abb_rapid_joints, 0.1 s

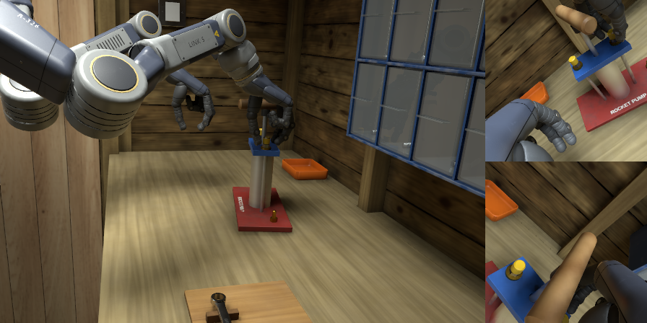R joints -1 63 -53 62 26 -75 36, 632 45 179, 0 0 -100, 98 22 0, 26, tips 15 27 124, 24 67 125, 6 67 125, -10 40 66, -22 39 60. L joints -59 53 79 114 -34 -84 -38, 484 193 174, 0 0 -100, -100 -5 0, 26, tips 15 -26 124, 24 -67 125, 6 -67 125, -10 -40 66, -21 -39 60. Torso joints 621. Base. Camera 429 -817 377, 17 95 -27, 99 -16 5
T_ROB_R: MoveAbsJ [-1.4,63.3,-53.4,62.1,26.3,-74.6,36.0], vmax, fine, tool0;
T_ROB_R: g_MoveTo 25.6;
T_ROB_R: Set_thumb [15.2,26.6,124.2];
T_ROB_R: Set_index [23.9,67.4,125.4];
T_ROB_R: Set_middle [6.2,67.1,124.8];
T_ROB_R: Set_ring [-10.0,40.0,66.4];
T_ROB_R: Set_little [-21.6,38.6,60.0];
T_ROB_L: MoveAbsJ [-58.8,52.8,78.9,114.1,-34.0,-84.0,-38.5], vmax, fine, tool0;
T_ROB_L: g_MoveTo 26.1;
T_ROB_L: Set_thumb [14.7,-26.4,124.2];
T_ROB_L: Set_index [23.9,-67.5,125.1];
T_ROB_L: Set_middle [6.1,-67.4,125.1];
T_ROB_L: Set_ring [-9.8,-40.4,66.0];
T_ROB_L: Set_little [-21.5,-39.3,59.8];
Set_torso [620.8];
Set_base [0.0,0.0,0.0];

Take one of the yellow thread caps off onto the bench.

T_ROB_R: MoveAbsJ [-1.4,63.3,-53.4,62.2,26.3,-74.6,36.0], vmax, fine, tool0;
T_ROB_R: g_MoveTo 18.7;
T_ROB_R: Set_thumb [15.2,31.1,124.2];
T_ROB_R: Set_index [23.9,62.9,125.4];
T_ROB_R: Set_middle [6.2,63.6,124.8];
T_ROB_R: Set_ring [-10.1,39.5,65.9];
T_ROB_R: Set_little [-21.4,38.6,60.0];
T_ROB_L: g_MoveTo 26.7;
T_ROB_L: Set_thumb [14.8,-25.9,124.4];
T_ROB_L: Set_index [23.9,-67.7,125.1];
T_ROB_L: Set_middle [5.9,-67.1,124.8];
T_ROB_L: Set_ring [-9.8,-40.1,65.7];
T_ROB_L: Set_little [-21.3,-39.3,59.8];
